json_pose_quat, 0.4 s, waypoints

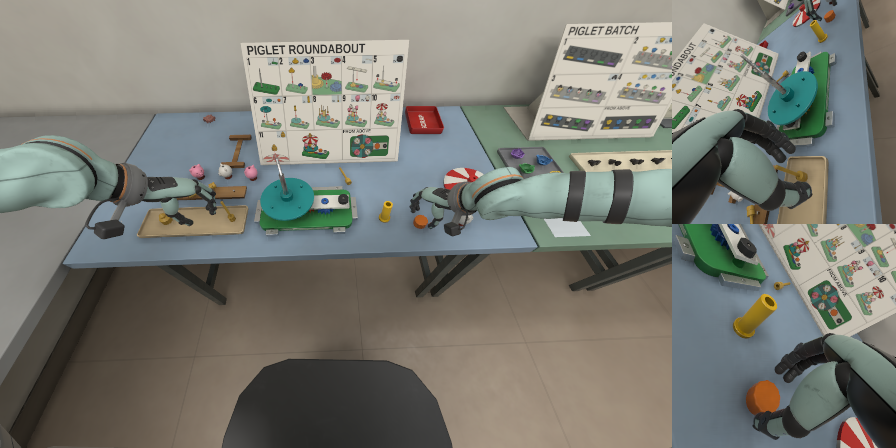R 510 -206 33, 0 0 -100, 87 49 0, 43, tips 12 11 104, 20 67 105, 6 67 105. L 443 283 124, 0 0 -100, -71 70 0, 32, tips 13 -17 104, 20 -61 106, 5 -61 105. Base. Head 1 46. Camera 170 2 518, 54 1 -84, 2 -100 0
{"right": {"position": [0.510, -0.206, 0.033], "rotation": [0.002, -0.505, -0.863, -0.001], "gripper": 0.043, "thumb": [0.012, 0.011, 0.104], "index": [0.020, 0.067, 0.105], "middle": [0.006, 0.067, 0.105]}, "left": {"position": [0.443, 0.283, 0.124], "rotation": [0.001, 0.384, -0.923, -0.001], "gripper": 0.032, "thumb": [0.013, -0.017, 0.104], "index": [0.020, -0.061, 0.106], "middle": [0.005, -0.061, 0.105]}, "base": [0.000, 0.000, 0.000], "head": [0.017, 0.803]}

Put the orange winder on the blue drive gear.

{"right": {"position": [0.510, -0.206, 0.015], "gripper": 0.044, "thumb": [0.013, 0.011, 0.104], "middle": [0.005, 0.068, 0.105]}, "left": {"position": [0.443, 0.282, 0.124], "thumb": [0.014, -0.017, 0.104]}}
